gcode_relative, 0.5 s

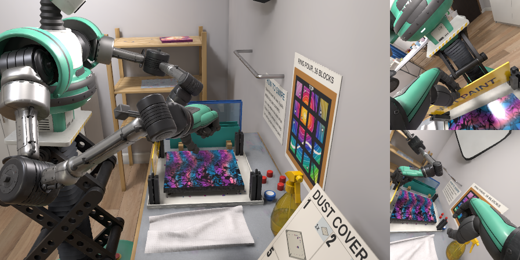R 448 -348 298, 24 41 -88, 44 76 47, 17, tips 15 24 124, 16 69 126, 7 44 74, -10 40 66, -21 39 60. L 316 -32 167, -9 -1 -100, 99 5 -9, 0, tips 15 -41 124, 24 -52 126, 6 -53 125, -10 -43 56, -22 -42 51. Base. Camera 414 -1032 613, 3 92 -39, 100 -4 -2

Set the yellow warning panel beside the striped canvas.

T1 G91 G1 X0.0 Y0.0 Z0.0 A0.0 B0.0 C0.0 S16.8
T2 G91 G1 X-0.8 Y-0.6 Z-40.2
